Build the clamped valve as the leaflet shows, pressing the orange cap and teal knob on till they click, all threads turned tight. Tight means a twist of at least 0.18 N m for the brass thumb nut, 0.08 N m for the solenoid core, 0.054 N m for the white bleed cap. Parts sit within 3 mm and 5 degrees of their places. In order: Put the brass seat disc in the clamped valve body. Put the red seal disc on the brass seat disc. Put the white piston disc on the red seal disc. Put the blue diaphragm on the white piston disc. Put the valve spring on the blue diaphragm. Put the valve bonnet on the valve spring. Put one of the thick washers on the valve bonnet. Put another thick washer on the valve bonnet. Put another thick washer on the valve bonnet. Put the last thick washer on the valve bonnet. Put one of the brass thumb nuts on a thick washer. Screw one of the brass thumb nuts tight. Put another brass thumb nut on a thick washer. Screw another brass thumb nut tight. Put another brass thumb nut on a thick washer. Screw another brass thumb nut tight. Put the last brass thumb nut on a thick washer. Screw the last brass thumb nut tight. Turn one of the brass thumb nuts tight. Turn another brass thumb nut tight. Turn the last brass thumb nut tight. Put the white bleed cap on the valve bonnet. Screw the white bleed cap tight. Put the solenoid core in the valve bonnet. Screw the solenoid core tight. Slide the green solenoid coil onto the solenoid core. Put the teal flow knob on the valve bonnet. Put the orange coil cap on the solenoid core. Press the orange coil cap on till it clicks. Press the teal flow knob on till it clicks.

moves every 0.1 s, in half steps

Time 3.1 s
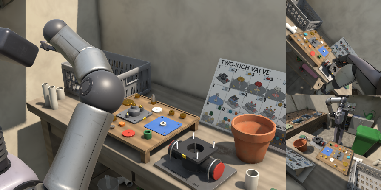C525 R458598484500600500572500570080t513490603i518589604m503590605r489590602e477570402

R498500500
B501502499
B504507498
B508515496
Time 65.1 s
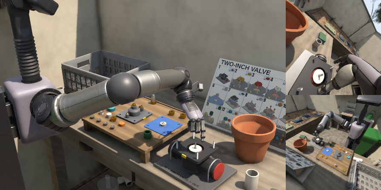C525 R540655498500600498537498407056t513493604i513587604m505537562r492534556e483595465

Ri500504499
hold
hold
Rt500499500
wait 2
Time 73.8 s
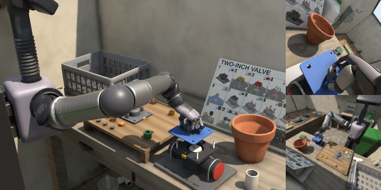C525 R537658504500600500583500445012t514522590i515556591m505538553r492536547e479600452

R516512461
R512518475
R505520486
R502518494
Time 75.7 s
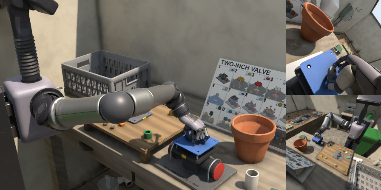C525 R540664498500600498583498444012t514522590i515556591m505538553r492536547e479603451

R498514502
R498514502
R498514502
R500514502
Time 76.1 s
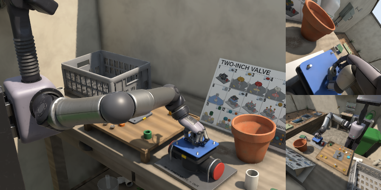C525 R540667498500600497583498444012t514522591i515556592m505538553r492536547e479603451

R500514502
R500514502
R500514502
R500514502
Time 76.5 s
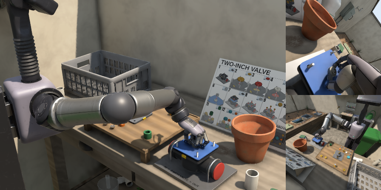C525 R540669498500600498583498444012t514522591i515556592m505538553r492536547e480604451

R498512502
R498508502
R500498502
hold
hold
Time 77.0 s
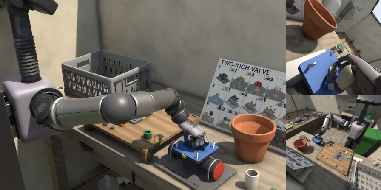C525 R540670498500600498583498444012t514522590i515556591m505538553r492536547e480604452

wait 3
R500496502
Rt501507498i501492497
Rt500502499i500497499
Rt500499500i500501500
R498496502t500498500i500502500
Rt500496500i500504500
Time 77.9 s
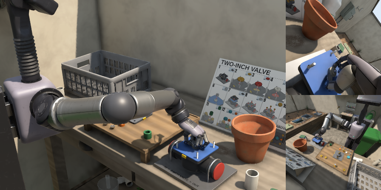C525 R540670498500600498583498444014t514521591i515557592m505538553r492536547e480604452

Rt500496500
Ri500503500
Rt500499500m500499504r500499504
Rm500500505
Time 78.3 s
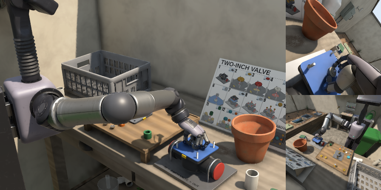C525 R540670498500600498583498444019t514517591i514561592m505537554r492535548e480604452

R498490500i499501500m500500505r500500505
R498482500m500500505r500499505
R498470500m500499504
R498460502
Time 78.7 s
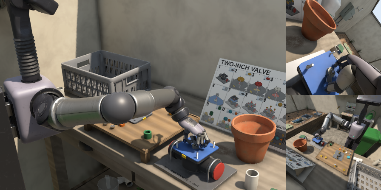C525 R540668498500600498583498444019t514517591i514561592m505537560r492534554e479603451

R498446502m500500502r500500501
R500434502
R500434502
R498444502
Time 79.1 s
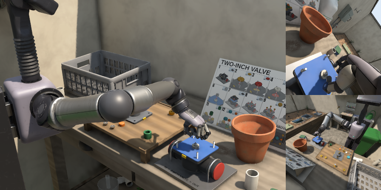C525 R540659498500600498583498444019t514517591i514561592m505537562r492534555e478601450

R498462502
hold
hold
hold
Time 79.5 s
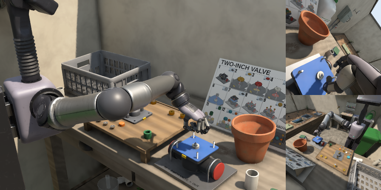C525 R540654498500600498583498444019t514517591i514561592m505537562r492534555e477600450

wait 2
Rt500499503i499503504
Rt500492510i498511511
Rt500481513i499521512
Rt501475509i500523507
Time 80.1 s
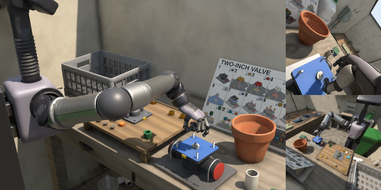C525 R540654498500600498583498444033t514509600i512574603m505537562r492534555e477600450

Rt500481503
Rt499491499
Rt498496499
hold
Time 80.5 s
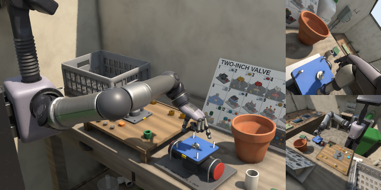C525 R540654498500600498583498444060t513490603i512589604m505537562r492534555e477600450

hold
R483498515500496500500t500501500
R466498530500490500500t500503501i500498501
R445498553500484500500t500505502i500495502
R426498570500478500500i500496501
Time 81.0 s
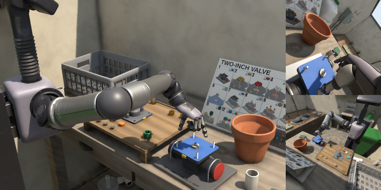C525 R537654501500600498585498447057t513492604i512587605m505537562r492534555e477599450

R411498585500474502500t500506501
R398498594500470502500t500511501i500494501m500500498r500500498
R394498600502468502500t500501500i500501500m500499500r500500501
R390500604502466502500t500504501i500498501m500500499r500500499e509468545
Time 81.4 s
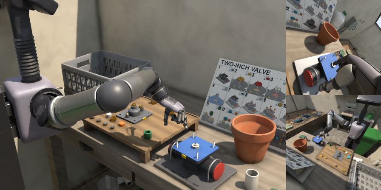C525 R522654515500600498592499460044t513501605i513578607m505537561r492534554e477595454

R388500603502466502500t500499499i500505498m500500501r500500501
R388500603500466502500t500501499i500501499
R390500604500468500500t500500499i500500499
R388500603502468502500t500503500i500497500
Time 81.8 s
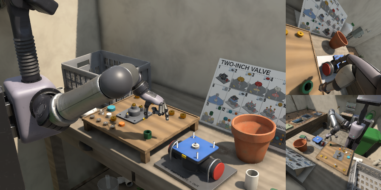C525 R505654531501600498597499477045t513500605i513580606m505536562r492534555e479588464

R387500605502466502500t500504500i500496500
R388500603502466502500i500497500
R390498604502466502500t500503500i500497500
R390498604502468502500t500503500i500497500e491472610
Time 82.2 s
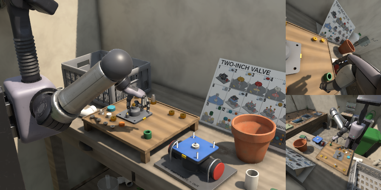C525 R488654546500600499600499495039t513504605i513576606m505536562r492534555e478582479

R389500606502468502500t500503500i500497500e487478611
R390500604502468500500t500503500i500493500e481482613
R394500600500468500500t500503500i500497500
R398500594500468500500t500503500i500497500
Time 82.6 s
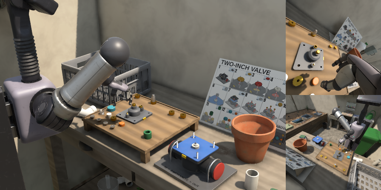C525 R471654562501600499599500512033t513508605i513570606m505537562r492534555e475578497

R405500586500472502500t500503500i500496500
R413500581502474502500t500503500
R419502573502476502500t500504500i500496500
R428504568502478502500t500504500i500495500
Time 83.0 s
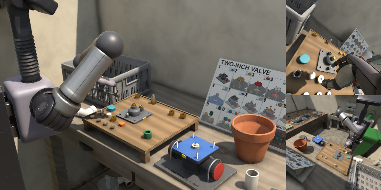C525 R457654575500600499597500526028t513511605i513566606m505537562r492534555e470577511

R436512558502480500500t500504500
R445520551502484500500t500504500i500496500
R460530538500488500500i500496499
R472538524500492500500t500508499i501490498m500500499r500500499
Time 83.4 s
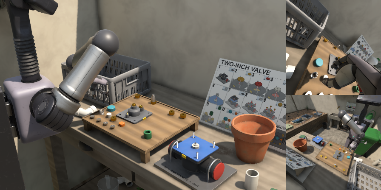C525 R448657583500600500594500535021t513515605i513562606m505536562r492534555e466579520

R485540513t500501500i500500499m500500501r500500501
R494538506i500503500m500500501
R498530502i499505501m500500501r500500501
R500522500
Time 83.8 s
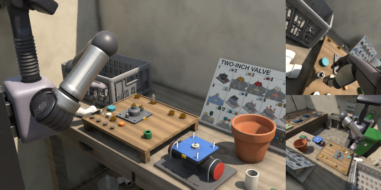C525 R447663585500600500593500537019t513517605i513561605m505536563r492534556e465581525

hold
hold
hold
hold
R498500500
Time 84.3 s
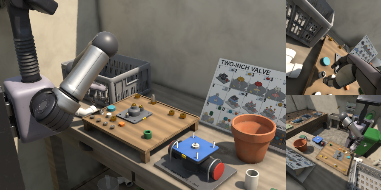C525 R447665585500600500593500537020t513517605i513562605m505536563r492534556e465582525

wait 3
R500500500
hold
R500500498
hold
hold
R500500500
hold
hold
R500512500
R502522500
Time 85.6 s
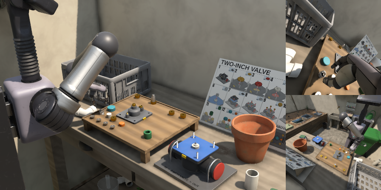C525 R447665585500600500593500537020t513517605i513562605m505536563r492534556e465582526

R504532500
R504534502
R504534502
R502530502
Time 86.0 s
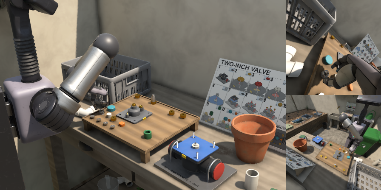C525 R447669585500600500593500537020t513517605i513562605m505536563r492534556e466584528

R500526500
R500522500
R500516500
R498512500
